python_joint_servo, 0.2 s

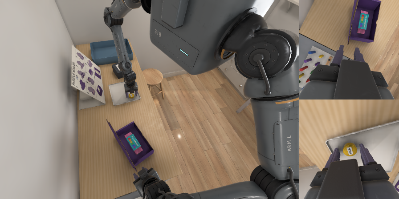R joints 3 56 -85 96 -10 -39 24, 89 -305 26, 0 0 -100, 93 -36 0, 64. L joints 15 49 -40 96 -65 -12 14, 367 219 206, -1 -50 -86, -100 2 0, 35. Torso joints 702. Base. Camera 423 295 930, -38 -44 -81, -80 60 6
right.servo_j([0.051, 0.980, -1.480, 1.668, -0.166, -0.683, 0.424])
right.gripper.move(0.064)
left.servo_j([0.265, 0.862, -0.694, 1.667, -1.131, -0.203, 0.242])
left.gripper.move(0.035)
torso.move(0.702)
base.move(0.000, 0.000, 0.000)

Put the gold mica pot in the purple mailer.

right.servo_j([0.050, 0.963, -1.480, 1.639, -0.161, -0.672, 0.418])
right.gripper.move(0.036)
